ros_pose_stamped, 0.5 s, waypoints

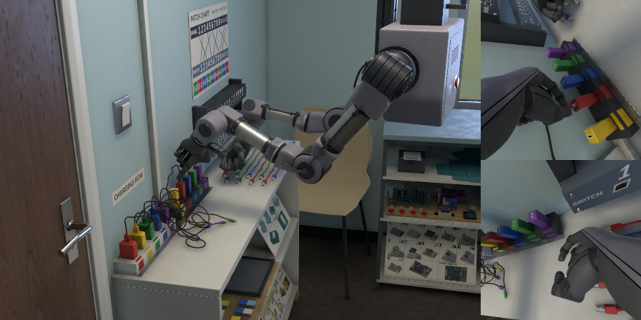R 602 3 75, -42 79 -46, 75 1 -66, 9, tips 16 29 108, 22 63 109, 5 43 74, -11 40 66, -27 38 59. L 676 225 123, 51 42 -75, -43 88 20, 0, tips 21 -39 125, 21 -53 120, 5 -34 76, -11 -33 67, -26 -33 61. Base. Camera -301 1665 785, 44 -83 -34, -89 -46 -3
right_pose: {position: {x: 0.6022, y: 0.0031, z: 0.0751}, orientation: {x: -0.700, y: -0.488, z: -0.063, w: 0.518}}
right_gripper: {position: 0.0094}
right_thumb: {thumb_x: 0.0156, thumb_y: 0.0288, thumb_z: 0.1079}
right_index: {index_x: 0.0223, index_y: 0.0630, index_z: 0.1091}
right_middle: {middle_x: 0.0050, middle_y: 0.0433, middle_z: 0.0742}
right_ring: {ring_x: -0.0113, ring_y: 0.0400, ring_z: 0.0659}
right_little: {little_x: -0.0271, little_y: 0.0378, little_z: 0.0591}
left_pose: {position: {x: 0.6760, y: 0.2252, z: 0.1229}, orientation: {x: -0.179, y: 0.919, z: 0.170, w: 0.308}}
left_gripper: {position: 0.0000}
left_thumb: {thumb_x: 0.0206, thumb_y: -0.0390, thumb_z: 0.1248}
left_index: {index_x: 0.0211, index_y: -0.0530, index_z: 0.1197}
left_middle: {middle_x: 0.0050, middle_y: -0.0342, middle_z: 0.0764}
left_ring: {ring_x: -0.0106, ring_y: -0.0328, ring_z: 0.0670}
left_little: {little_x: -0.0260, little_y: -0.0329, little_z: 0.0607}
base: {forward: 0.0000, left: 0.0000, turn_left: 0.000}

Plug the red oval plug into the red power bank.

right_pose: {position: {x: 0.6025, y: 0.0026, z: 0.0748}, orientation: {x: -0.699, y: -0.489, z: -0.062, w: 0.517}}
right_gripper: {position: 0.0099}
right_thumb: {thumb_x: 0.0157, thumb_y: 0.0283, thumb_z: 0.1079}
right_index: {index_x: 0.0227, index_y: 0.0630, index_z: 0.1091}
right_middle: {middle_x: 0.0050, middle_y: 0.0433, middle_z: 0.0743}
right_ring: {ring_x: -0.0115, ring_y: 0.0399, ring_z: 0.0652}
right_little: {little_x: -0.0273, little_y: 0.0374, little_z: 0.0588}
left_pose: {position: {x: 0.6752, y: 0.2259, z: 0.1163}, orientation: {x: -0.184, y: 0.920, z: 0.159, w: 0.307}}
left_thumb: {thumb_x: 0.0242, thumb_y: -0.0692, thumb_z: 0.1101}
left_index: {index_x: 0.0200, index_y: -0.0360, index_z: 0.1101}
left_ring: {ring_x: -0.0103, ring_y: -0.0328, ring_z: 0.0670}
left_little: {little_x: -0.0261, little_y: -0.0328, little_z: 0.0607}
base: {forward: 0.0000, left: 0.0001, turn_left: 0.000}
